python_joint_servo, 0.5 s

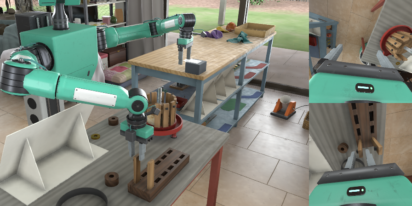R joints 105 47 -116 84 -78 77 -49, 664 -350 155, 0 -1 -100, 99 -13 0, 32. L joints 97 62 -79 102 97 -106 41, 559 377 304, 0 -1 -100, 0 -100 1, 110. Torso joints 582. Base. Camera 1111 -1149 768, -39 82 -41, 90 44 2
right.servo_j([1.838, 0.821, -2.029, 1.469, -1.362, 1.338, -0.858])
right.gripper.move(0.032)
left.servo_j([1.690, 1.086, -1.376, 1.775, 1.693, -1.842, 0.712])
left.gripper.move(0.110)
torso.move(0.582)
base.move(0.000, 0.000, 0.000)

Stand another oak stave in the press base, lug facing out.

right.servo_j([1.828, 0.819, -2.030, 1.469, -1.368, 1.328, -0.855])
right.gripper.move(0.000)
